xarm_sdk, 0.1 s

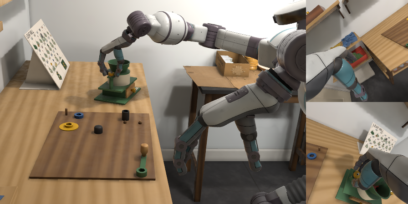R 813 -408 142, -1 0 -100, 92 -39 -1, 33, tips 21 31 153, 34 85 155, 9 84 155. L 547 603 288, 0 0 -100, -100 0 0, 119, tips 21 13 152, 30 -130 154, 6 -130 154. Base. Camera 714 1248 665, -5 -93 -37, -100 4 5
right.set_servo_cartesian([813.4, -407.7, 142.3, -179.7, 0.2, 66.8])
right.set_gripper_position(237)
right.move_thumb(20.7, 31.0, 153.5)
right.move_index(33.8, 84.8, 154.7)
right.move_middle(8.9, 84.5, 154.6)
left.set_servo_cartesian([546.6, 602.7, 288.5, 180.0, -0.1, -90.0])
left.set_gripper_position(850)
left.move_thumb(21.4, 13.5, 151.9)
left.move_index(29.9, -129.6, 153.6)
left.move_middle(5.7, -130.1, 154.5)
base.move(0.0, 0.0, 0.0)

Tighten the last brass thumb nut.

right.set_servo_cartesian([814.1, -408.8, 143.3, -179.7, -0.3, 85.8])
right.move_thumb(20.9, 31.2, 153.5)
right.move_index(33.7, 85.6, 154.8)
right.move_middle(9.1, 84.9, 154.7)
left.set_servo_cartesian([546.2, 602.1, 289.5, 180.0, 0.0, -90.0])
